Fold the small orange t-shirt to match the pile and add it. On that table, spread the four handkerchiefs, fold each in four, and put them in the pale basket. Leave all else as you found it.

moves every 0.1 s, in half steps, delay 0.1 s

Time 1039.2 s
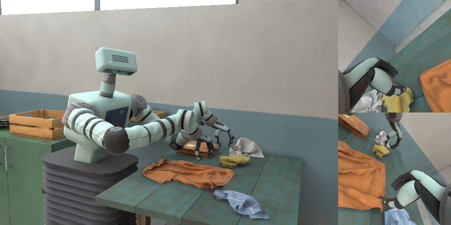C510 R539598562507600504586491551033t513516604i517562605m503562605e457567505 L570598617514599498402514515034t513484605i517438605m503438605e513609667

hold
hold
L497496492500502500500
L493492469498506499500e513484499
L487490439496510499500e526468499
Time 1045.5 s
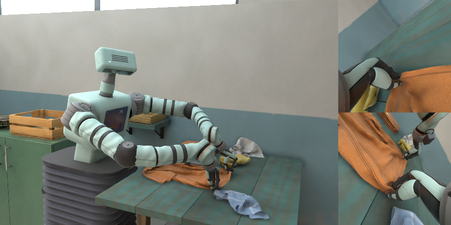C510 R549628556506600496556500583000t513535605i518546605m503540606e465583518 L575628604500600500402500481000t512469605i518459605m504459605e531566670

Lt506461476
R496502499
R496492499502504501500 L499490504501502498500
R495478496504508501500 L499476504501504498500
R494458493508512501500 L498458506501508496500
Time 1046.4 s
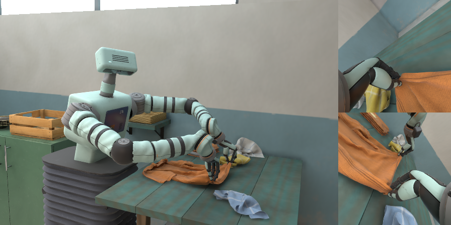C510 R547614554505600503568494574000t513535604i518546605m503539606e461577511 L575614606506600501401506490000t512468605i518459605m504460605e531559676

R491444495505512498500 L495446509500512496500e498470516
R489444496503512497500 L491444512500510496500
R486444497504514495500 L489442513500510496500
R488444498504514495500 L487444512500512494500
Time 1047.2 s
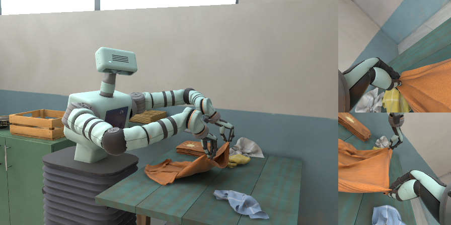C510 R543590552512599508580486558000t513535604i519546605m503539606e456566503 L571590612514599498401514508000t512468605i518459605m504460604e528547688

R485448501503512497500 L482446514501512496500
R487456499503510497500 L484456513501510496500
R491468501503506499500 L487468510
R496482500 L492484505500502500500
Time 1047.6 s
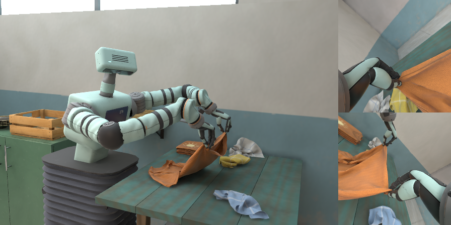C510 R541581552515598509584483551000t513535604i519546605m503539606e454561501 L568581614517599498403517515000t512468605i518459605m504460604e526543693

R498494499500502500500 L497494501500502500500
hold
hold
hold
hold
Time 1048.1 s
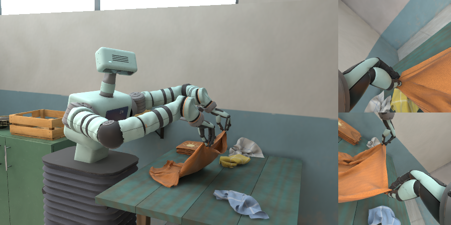C510 R541581552515599509584483551000t513535604i519546605m503539606e453561501 L568581614517599497403517515000t512468605i518459605m504460604e526542694

hold
R499498502
L497498501
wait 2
L497496501
R497494501 L497494501
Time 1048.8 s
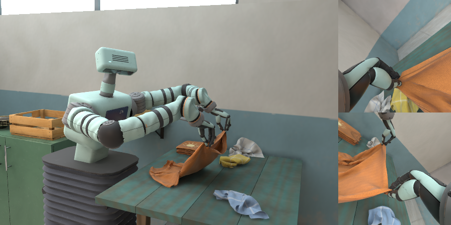C510 R541581552515599509584483551000t513535604i519546605m503539606e454561501 L568581614517599498403517515000t512468605i518459605m504460604e525542694

R496486500e499490502 L497486501
R496476500501500498500e498478506 L497476501e497488497
R496466500e496470511 L495464502499500497500e495478496
R495458502e496464516 L493456502e491470496
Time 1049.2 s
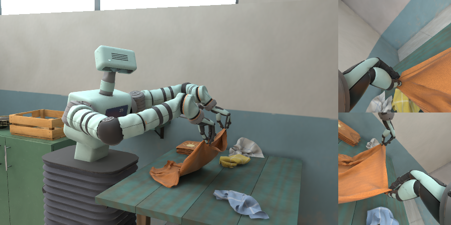C510 R541576552515598509584482551000t513535604i519546605m503539606e453556502 L568576615518598497403518515000t512468605i518459605m504460604e524539694

R495450502498500499500e497458518 L495452502e491466495
R496444500e498452516 L497446501e490462492
R498450499e498456516 L498448499e492464493
R501456498e498462516 L498456499e492466493
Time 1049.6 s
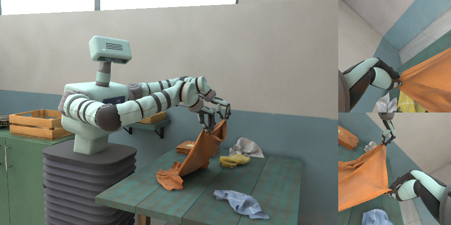C510 R540564552516598508584482551000t513535604i519546605m503539606e451545505 L568564615518598497403518515000t512468605i518459605m504460604e522530693

R498458499e496462516 L500458500e491466495
R497458501e497460514 L497458501e491466495
R497460501e497464514 L497460501e493468495
R497460501e499466514 L497460501e494470493
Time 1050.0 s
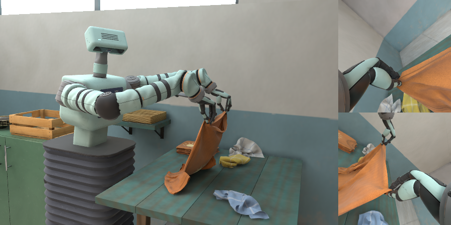C510 R540556552516598509584482551000t513535604i519546605m503539606e450536508 L568556615518598497403518515000t512468605i518459605m504460604e520522693

R498460499e499464514 L497460501e494468493
R497458501e497462514 L498458499e494466493
R497456501e499460514 L498456499e494466493
R497458501e499462514 L497458501e494466493
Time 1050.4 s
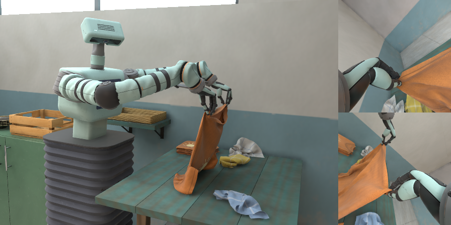C510 R541547552516598509584482551000t513535604i519546605m503539606e449527510 L568547615518598497403518515000t512468605i518459605m504460604e518514692

R498456499e499460513 L497456501e494464493
R498460499e499464513 L497460501e494468493
R498462499e499466513 L498462499e496470494
R498456499e501462513 L498458499e497466492
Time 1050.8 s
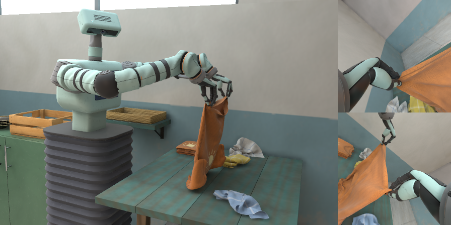C510 R541538552516598509584482551000t513535604i519546605m503539606e449519513 L568538615518598497403518515000t512468605i518459605m504460604e517506692

R498458499e502462511 L497456501e496466494
R497464501500500500500e502466511 L497462501500500500500e497472492
R497464501e502468511 L498466499e497474492
R498466499e500468511 L498468499e498472493
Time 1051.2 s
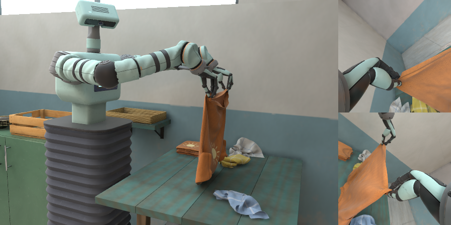C510 R541530552515598509584482551000t513535604i519546605m503539606e448511515 L568530615517598497403518515000t512468605i518459605m504460604e516498691

R496478500e501478509 L497476501e498482495
R497486501500500500500 L497486501e501494492
Le501506496
R498498499
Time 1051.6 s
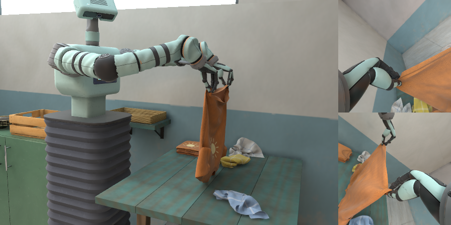C510 R541527552515598509584483551000t513535604i519546605m503539606e448508516 L568527615517598497403518515000t512468605i518459605m504460604e515496691

hold
hold
hold
hold
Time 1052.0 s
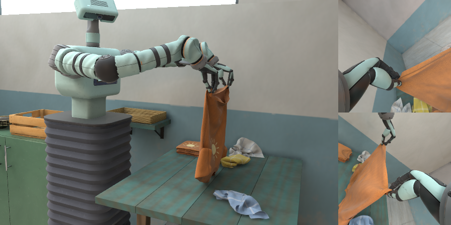C510 R541527552515598509584482551000t513535604i519546605m503539606e448508516 L568527614517598497403518515000t512468605i518459605m504460604e515497691

hold
hold
hold
hold
hold
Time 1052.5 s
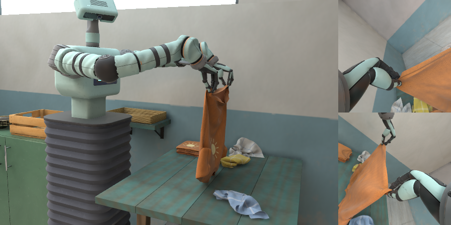C510 R541527552515598509584482551000t513535604i519546605m503539606e448508516 L568527614517598497403518515000t512468605i518459605m504460604e515497691

hold
hold
hold
L497496501502500501500
hold
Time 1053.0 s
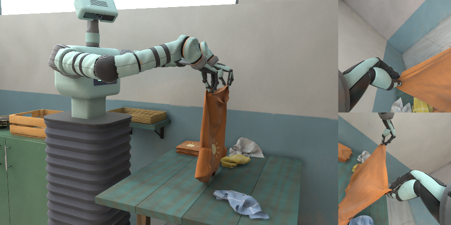C510 R541527552515598509584482551000t513535604i519546605m503539606e448508516 L568527615517598498403517515000t512468605i518459605m504460604e515496691

L498496499500500500500
hold
hold
hold
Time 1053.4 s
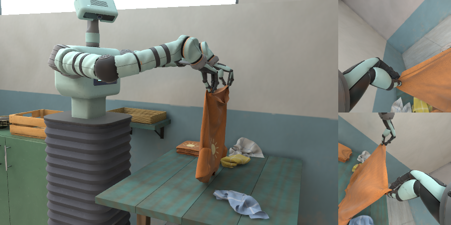C510 R541527552515598509584482551000t513535604i519546605m503539606e448508516 L568527614517599498403517515000t512468605i518459605m504460604e515496691

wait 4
R488480504503502499500 L493480506499504497500
R477462508504502495500 L488462508498506493500
R467446517504504491500 L485446511497508490500
R463436524506506490500 L485434516497512490500
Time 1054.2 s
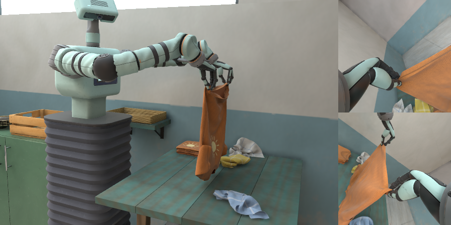C510 R539522553518598510585479549000t513535604i519546605m503539606e445506512 L567522616520598496404521518000t512468605i518459605m504460604e514494694

R462436526506506490500 L486434514498512489500
R463440529506506490500 L490442513498512489500
R466452532506506490500 L497452514496512488500
R468464533505506491500 L499462513496514488500
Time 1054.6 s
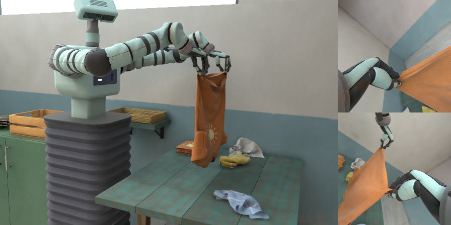C510 R531509560527595513585470544000t513535604i519546605m503539605e441501509 L566509619528596492408529526000t512468604i518459605m504460604e512490700

R470472533504508495500 L505470510498518493500
R470476540503510497500 L509478510499522497500
R472480545501510498500 L515482510500524500500
R474482550500512500500 L522482511500524500500
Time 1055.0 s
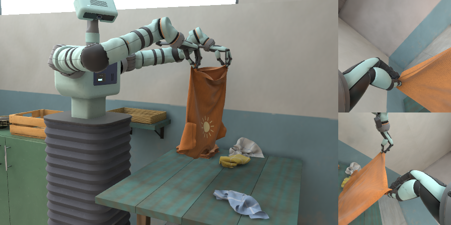C510 R525503568532594513586465537000t513535604i519546605m503539605e440497508 L568503621531594486414534539000t512468604i518459605m504460604e511490704

R478482556501512503500 L527484508500526500500
R479484560501512503500 L531484508498526499500
R480488563500512500500 L533486504498524499500
R482488562500512500500 L529488503500524500500
